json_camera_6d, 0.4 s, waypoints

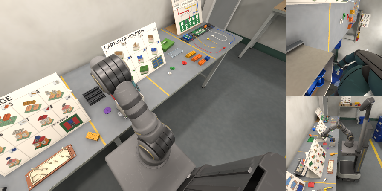R -54 -12 706, 49 85 20, 75 -53 39, 43, tips 12 1 104, 12 77 105, 5 36 61. Base. Head -40 55. Camera 1467, 0 -58 -82
{"arm": {"position": [-0.054, -0.012, 0.706], "rotation": [-0.440, 0.040, 0.897, 0.750, -0.533, 0.392], "gripper": 0.043, "thumb": [0.012, 0.001, 0.104], "index": [0.012, 0.077, 0.105], "middle": [0.005, 0.036, 0.061]}, "base": [0.000, 0.000, 0.000], "head": [-0.698, 0.958]}

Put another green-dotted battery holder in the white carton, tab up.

{"arm": {"position": [-0.055, -0.022, 0.691], "rotation": [-0.440, 0.040, 0.897, 0.750, -0.533, 0.392], "gripper": 0.043, "thumb": [0.012, 0.002, 0.104], "index": [0.012, 0.078, 0.105], "middle": [0.005, 0.036, 0.062]}, "base": [0.000, 0.000, 0.000], "head": [-0.699, 0.958]}
